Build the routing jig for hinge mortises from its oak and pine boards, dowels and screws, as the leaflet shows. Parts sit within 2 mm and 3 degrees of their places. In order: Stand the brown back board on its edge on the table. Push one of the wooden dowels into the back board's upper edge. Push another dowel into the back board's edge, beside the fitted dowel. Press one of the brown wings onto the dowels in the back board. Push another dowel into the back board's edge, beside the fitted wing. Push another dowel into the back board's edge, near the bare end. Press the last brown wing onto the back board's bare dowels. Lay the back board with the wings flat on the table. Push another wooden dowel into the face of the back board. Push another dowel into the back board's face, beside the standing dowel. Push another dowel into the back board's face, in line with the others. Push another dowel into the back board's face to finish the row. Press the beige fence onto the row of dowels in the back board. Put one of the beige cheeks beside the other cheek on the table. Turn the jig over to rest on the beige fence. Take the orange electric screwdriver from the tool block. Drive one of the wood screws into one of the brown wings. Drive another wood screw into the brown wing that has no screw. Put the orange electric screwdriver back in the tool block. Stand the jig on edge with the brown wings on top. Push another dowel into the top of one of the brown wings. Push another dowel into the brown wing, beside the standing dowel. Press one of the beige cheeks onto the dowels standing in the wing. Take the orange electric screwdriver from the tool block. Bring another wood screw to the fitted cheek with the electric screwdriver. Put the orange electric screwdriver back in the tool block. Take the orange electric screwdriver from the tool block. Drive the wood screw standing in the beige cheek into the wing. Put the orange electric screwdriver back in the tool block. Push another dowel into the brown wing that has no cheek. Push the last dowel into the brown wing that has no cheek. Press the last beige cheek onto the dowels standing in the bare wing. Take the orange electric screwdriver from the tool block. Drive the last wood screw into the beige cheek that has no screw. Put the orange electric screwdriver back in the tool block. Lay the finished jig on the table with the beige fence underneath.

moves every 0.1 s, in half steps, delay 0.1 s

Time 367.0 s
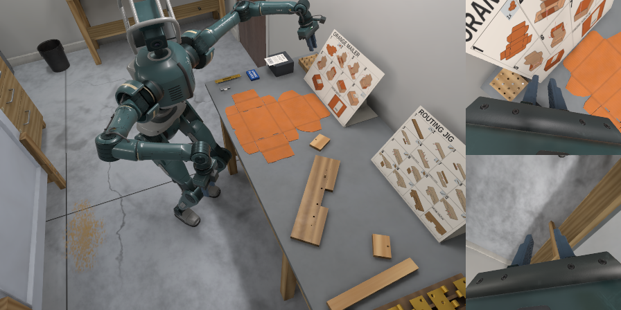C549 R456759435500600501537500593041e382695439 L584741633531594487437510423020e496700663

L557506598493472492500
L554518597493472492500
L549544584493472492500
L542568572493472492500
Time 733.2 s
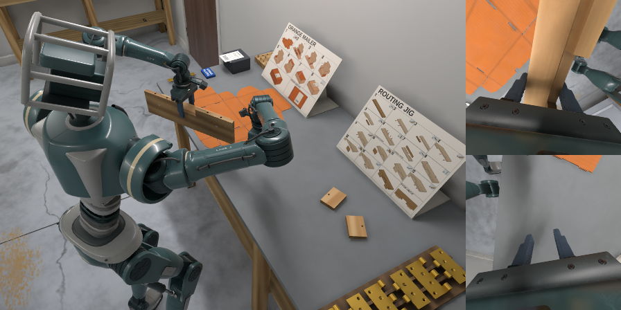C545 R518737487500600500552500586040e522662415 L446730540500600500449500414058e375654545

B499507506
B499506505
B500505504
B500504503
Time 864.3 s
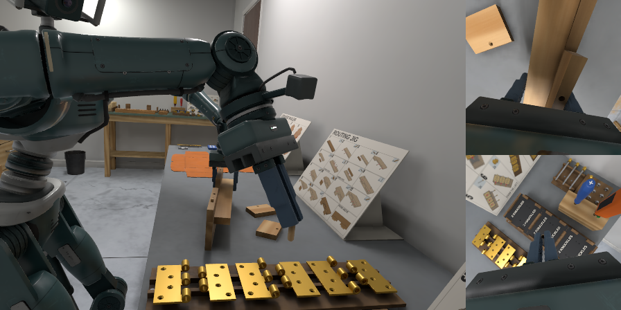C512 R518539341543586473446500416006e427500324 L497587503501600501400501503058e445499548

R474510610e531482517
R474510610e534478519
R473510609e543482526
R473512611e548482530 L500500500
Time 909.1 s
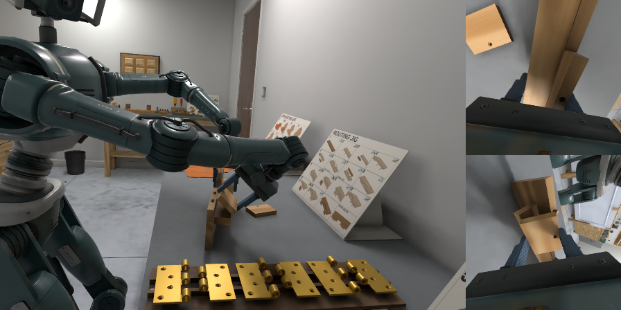C512 R500572444434570528428431502057e472526392 L497587503499600501400499503058e446500547

R520490491499500463500
R522488487500502456500
R523486480498500450500
R521486476498500450500
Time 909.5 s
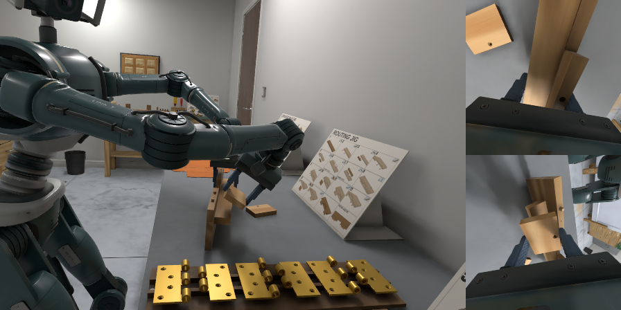C512 R505569443454584528413451503057e471523381 L497587503499600501400499503058e446500547

R518488475497500451500
R516488476496498454500
R514488480497498463500
R512490486498498473500
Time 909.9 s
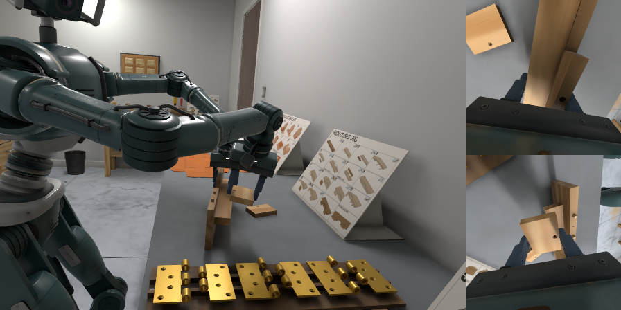C512 R508566438483595527402481503057e468521366 L497587503499600501400499503058e446500547

R508496493498500485500
hold
hold
hold
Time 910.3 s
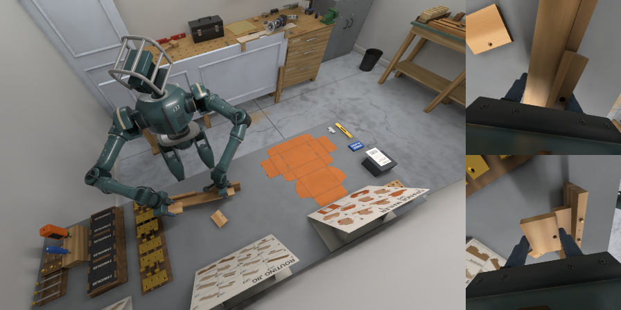C555 R406724324524597506478499598057e324679350 L468746353500600501479499598058e499659414

hold
hold
hold
hold
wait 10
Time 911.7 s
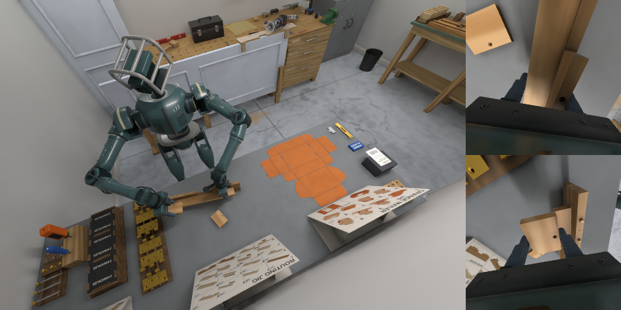C555 R406724324524597507479499598057e324679350 L468746353500600501479499598058e499659414

hold
hold
hold
hold
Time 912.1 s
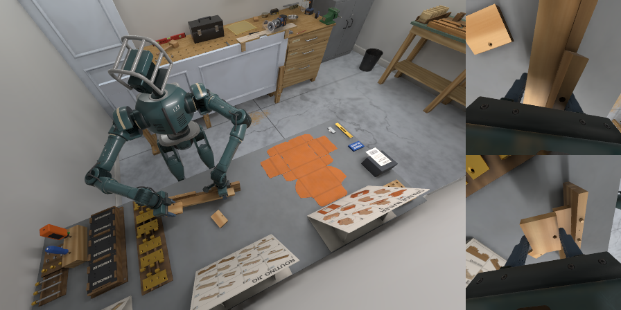C555 R406724324524597507479499598057e324679350 L468746353500600501479499598058e499659414

hold
hold
hold
hold
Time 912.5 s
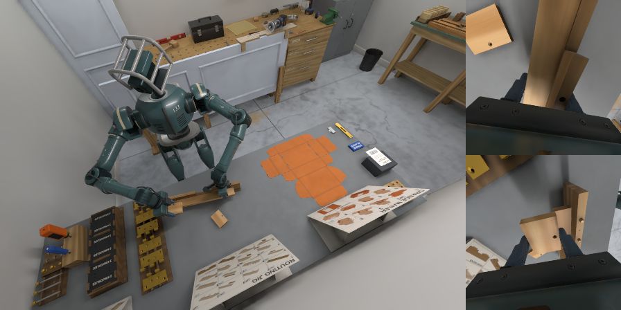C555 R406724324524597507479499598057e324679350 L468746353500600501479499598058e499659414

hold
R505496524
R513492550
R518492568498500501500
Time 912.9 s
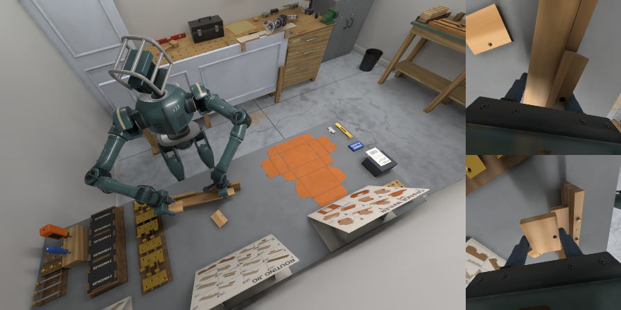C555 R407724328524597506479499598057e324679350 L468746353500600501479499598058e499659414

R519496570
R514514552500502500500
R507530529
R503528511
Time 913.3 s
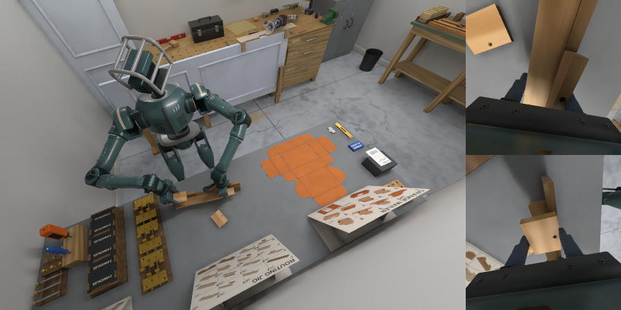C555 R410725340524597505480500598057e324680350 L468746353500600501479499598058e499659414

R501514502
R500508500
R500508500
R500510500
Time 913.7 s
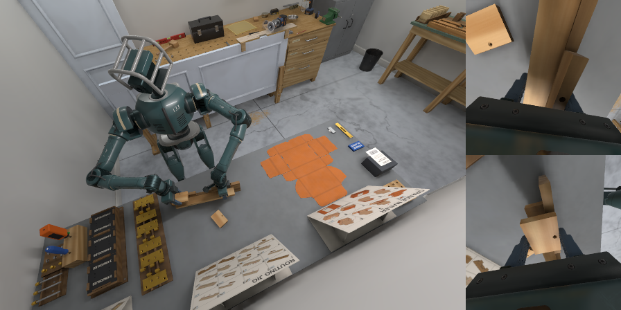C555 R410728341524597506480499598057e323682351 L468746353500600501479499598058e499659414

R499514498
R499516498
R499518498
hold
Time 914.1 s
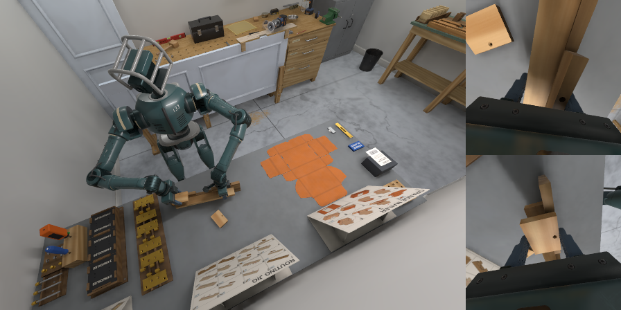C555 R410728341525597506480499598057e323682351 L468746353501600500479500598058e499659414

hold
hold
hold
R499516498499500502522
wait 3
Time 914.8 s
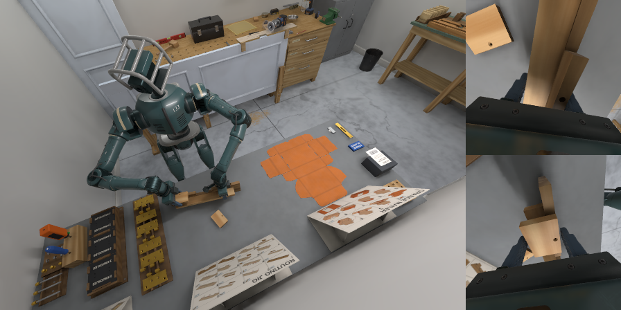C555 R410730341524597507480498598070e324683351 L468746353500600501479499598058e499659414

hold
hold
R500492500
R500470500499500502500e503478495
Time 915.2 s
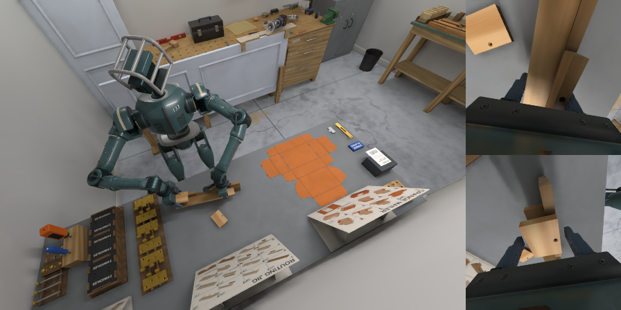C555 R410730341524597506480499598079e324683351 L468746353500600501479499598058e499659414

R499460504498500507460
R498472513495500518460
R496490520494500529460
R496498522493498531460
